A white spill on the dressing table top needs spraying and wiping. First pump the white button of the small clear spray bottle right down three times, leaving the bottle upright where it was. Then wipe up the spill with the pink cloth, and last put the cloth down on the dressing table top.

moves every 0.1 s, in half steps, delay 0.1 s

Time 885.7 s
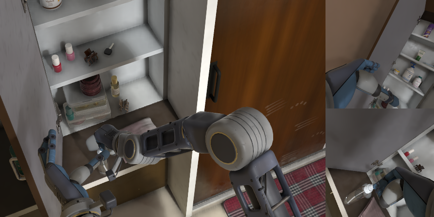C555 R462816440482597518432475569000t517537568i515538604m505536563r492534555e539719388 L465704374528513595595514471081t513510603i518411604m503411605r489410602e532696264

hold
R504524495i499503501
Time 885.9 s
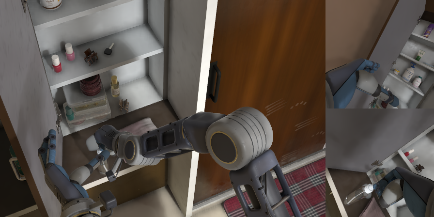C555 R462816440482597518433474569000t517537568i515538604m505536563r492534555e539719388 L465704374528513595595514471081t513510603i518411604m503411605r489410602e532696264

hold
hold
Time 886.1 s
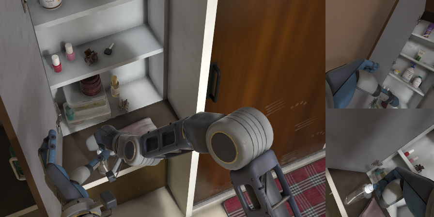C555 R462816440482597518433474569000t517537568i515539604m505536563r492534555e539719388 L465704374528513595595514471081t513510603i518411604m503411605r489410602e532696264

R503512497i499503501
R502500496i499504501
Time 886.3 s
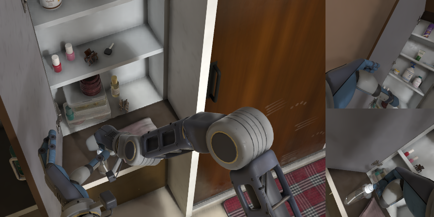C555 R462816440482597518433474569000t517537568i515539604m505536563r492534555e539719388 L465704374528513595595514471081t513510603i518411604m503411605r489410602e532696264

R500486500
R500476500
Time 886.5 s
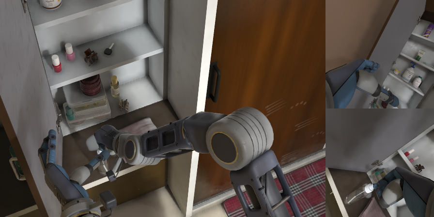C555 R462815440482597518432475569000t517537568i515540604m505536563r492534555e539717386 L465704374528513595595514471081t513510603i518411604m503411605r489410602e532696264

R504466506502504501500
R515462516504510502500i500502501
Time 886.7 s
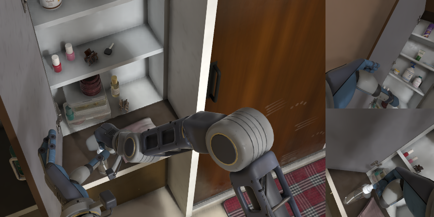C555 R462812440483597517432476570000t517537568i515539604m505536563r492534555e539716385 L465704374528513595595514471081t513510603i518411604m503411605r489410602e532697264

R536488538505514504500
R553522559508516506500i500501500
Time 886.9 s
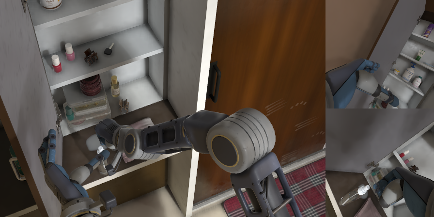C555 R464809443483597520436474572000t517537568i515540605m505536563r492534555e540715385 L465704374528513595595514471081t513510603i518411604m503411605r489410602e532696264

R557552563508518506500
R550564555508520506500
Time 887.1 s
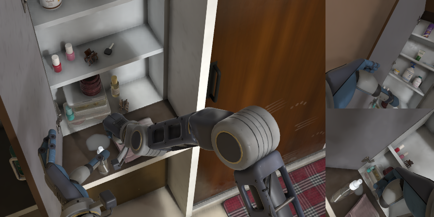C555 R471813450482595524441470575000t517537568i515540605m505536563r492534555e543719390 L465704374528513595595514471081t513510603i518411604m503411605r489410602e532696264

R544568548508518506500i500499500e518560552
R538562541508516506500i500498500e516560547
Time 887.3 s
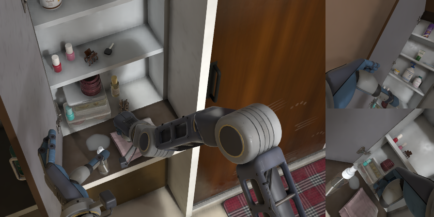C555 R476821456482594528448467579000t517537568i515540604m505536563r492534555e545726396 L465704374528513595595514471081t513510603i518411604m503411605r489410602e532696264

R528546530506512505500i500499500
R517530516504506502500
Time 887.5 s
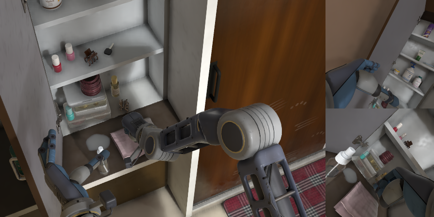C555 R480828461481593532454463581000t517537568i515539604m505536563r492534555e546731400 L465704374528513595595514471081t513510603i518411604m503411605r489410602e532696264

R507514508502504501500i500501500
hold
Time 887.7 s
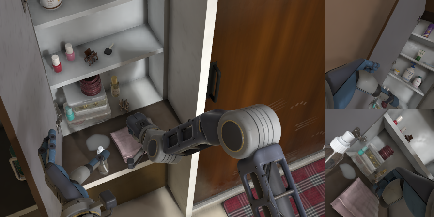C555 R481830462482593532454463581000t517537568i515540604m505536563r492534555e546733401 L465704374528513595595514471081t513510603i518411604m503411605r489410602e532696264

R501498498
hold
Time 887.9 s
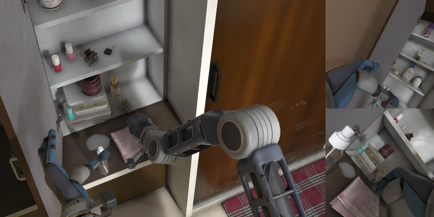C555 R481830463482593533455462581000t517537568i515538604m505536563r492534555e546733401 L465704374528513595595514471081t513510603i518411604m503411605r489410602e532696264

Ri500501500
Rt500501506i499508502m500500503r500500501
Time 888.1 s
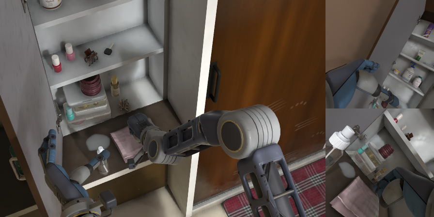C555 R481830463482593533455462581000t517537568i515538604m505536563r492534555e546733401 L465704374528513595595514471081t513510603i518411604m503411605r489410602e532696264

Rt499494524i499521505m500501517r500499511
Rt496474536i499540503m499524537r499509533
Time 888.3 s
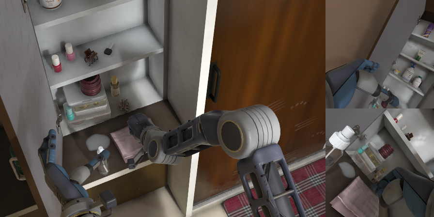C555 R481830463482593533455463581000t517537570i515540605m505536564r492533556e546733401 L465704374528513595595514471081t513510603i518411604m503411605r489410602e532696264

Rt495458530i501540500m498546538r498539545
Rt497459513i504533496m499545524r498554534
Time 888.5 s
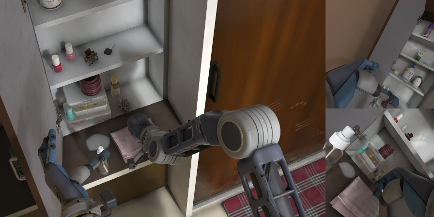C555 R481830463482593533455463581017t515525597i514563608m504545591r491535578e546733401 L465704374528513595595514471081t513510603i518411604m503411605r489410602e532696264

Rt499475501m500530507r499542515
Rt500488498m500516500r500525500
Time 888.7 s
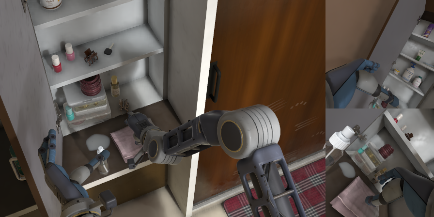C555 R481830462482593533455463581075t513494604i517583606m503581606r489579604e546733401 L465704374528513595595514471081t513510603i518411604m503411605r489410602e532696264

Rr500511498
hold
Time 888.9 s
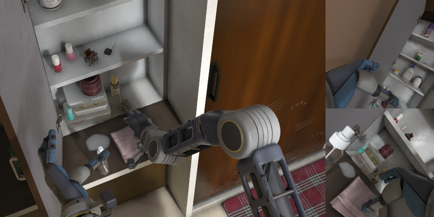C555 R481830462482593533455463581080t513491604i517585606m503587606r490586603e546733401 L465704374528513595595514471081t513510603i518411604m503411605r489410602e532696264

hold
hold
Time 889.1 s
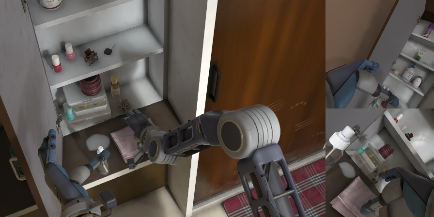C555 R481830462482593533455463581080t513490603i518585606m503589605r489590602e546733401 L465704374528513595595514471081t513510603i518411604m503411605r489410602e532696264

hold
R499506502495500496500t500516501i500491500m500488500r500487500
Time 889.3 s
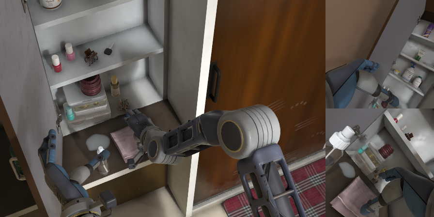C555 R481830462482593533455463581080t513490603i518585606m503589605r489590602e546733401 L465704374528513595595514471081t513510603i518411604m503411605r489410602e532696264

R498514504488500492500
R498524505481500489500t500514501m500488500r500488500
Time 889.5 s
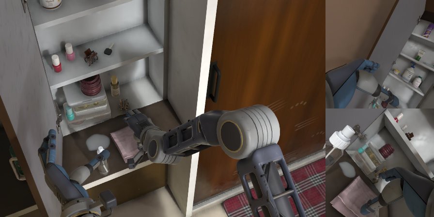C555 R481832463484595529454467583065t513501605i517578606m503581605r490580602e545733400 L465704374528513595595514471081t513510603i518411604m503411605r489410602e532696264

R497530507475500487500t500504500i500492499m500489500r500494500
R496532509473500486500t500504500i500497500m500495500r500494500
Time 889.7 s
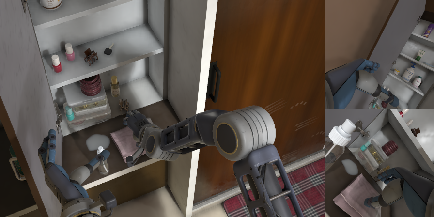C555 R481835463488597522453475584058t513505605i518576606m503577605r490577602e541734399 L465704374528513595595514471081t513510603i518411604m503411605r489410602e532696264

R497532507475500487500i500496500m500495500r500495500
R498528504479500488500t500505500i500499500m500500499r500496500
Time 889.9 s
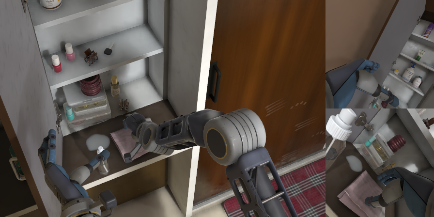C555 R481838464493599512452486586053t513506605i517572606m503572605r490573602e534736397 L465704374528513595595514471081t513510603i518411604m503411605r489410602e532696264

R497520503484500491500t500513499i500493500m500497500
R497514501t500504500i500498500m500498500
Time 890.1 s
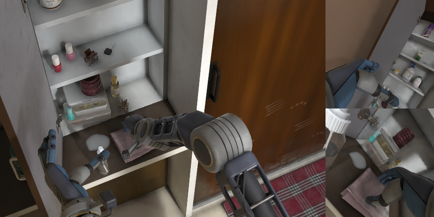C555 R481842464497600505451494587049t513509605i517571606m503571605r490571602e528738394 L465704374528513595595514471081t513510603i518411604m503411605r489410602e532696264

R498514499t500498500
R503514499
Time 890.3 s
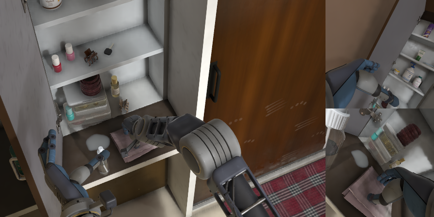C555 R480843464498600503451496587041t513515604i517568606m503570605r490571602e527740394 L465704374528513595595514471081t513510603i518411604m503411605r489410602e532696264

R501510498
R500506500500500500500i500501500m500501500
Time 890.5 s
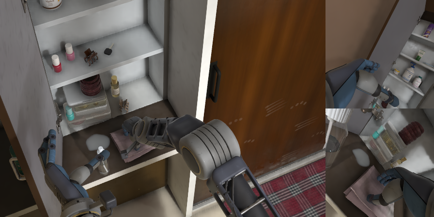C555 R480845464498600503451496587046t513510605i517569606m503569605r490571602e527741395 L465704374528513595595514471081t513510603i518411604m503411605r489410602e532696264

R500504500t500498500
hold
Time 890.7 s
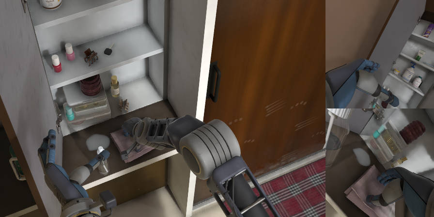C555 R480846465498600503451496587047t513510605i517569606m503569605r490571602e527741395 L465704374528513595595514471081t513510603i518411604m503411605r489410602e532696264

hold
hold
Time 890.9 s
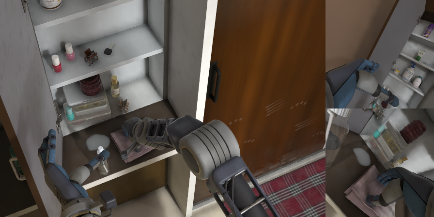C555 R480846465498600503451497587047t513510605i517569606m503570605r490571602e527741395 L465704374528513595595514471081t513510603i518411604m503411605r489410602e532696264

R501502498
Rt500498500
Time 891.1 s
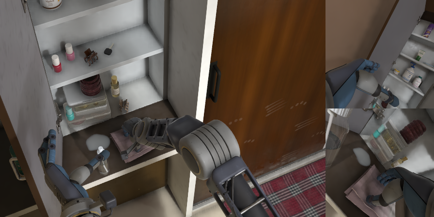C555 R480846465498600503451497587047t513510605i517569606m503570605r490571602e527741395 L465704374528513595595514471081t513510603i518411604m503411605r489410602e532696264

hold
hold
